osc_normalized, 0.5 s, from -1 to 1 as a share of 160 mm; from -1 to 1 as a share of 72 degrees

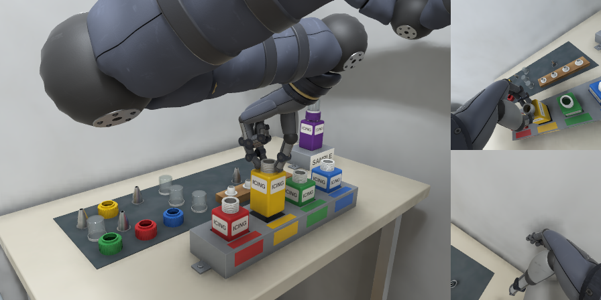R 681 -190 314, 0 0 -100, 100 0 0, 96, tips 15 -12 123, 21 106 124, 4 106 125, -13 107 122, -28 104 102. L 394 36 139, 0 0 -100, -99 -12 0, 19, tips 14 -29 124, 23 -63 125, 6 -63 125, -10 -43 56, -22 -42 51. Camera 21 504 374, 67 -66 -34, -70 -72 0

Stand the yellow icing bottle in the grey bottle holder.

[0.000, 0.000, 0.000, 0.000, 0.000, 0.000, -1.00, 0.000, 0.000, 0.000, 0.000, 0.000, 0.000, 0.000, 0.000, 0.000, 0.000, 0.000, 0.000, 0.000, 0.000, 0.000, -0.002, -0.003, -0.197, 0.000, 0.000, -0.005, 0.91, 0.000, 0.000, 0.000, 0.000, 0.000, 0.000, 0.000, 0.000, 0.000, 0.000, 0.000, 0.000, 0.000, 0.000, 0.000]
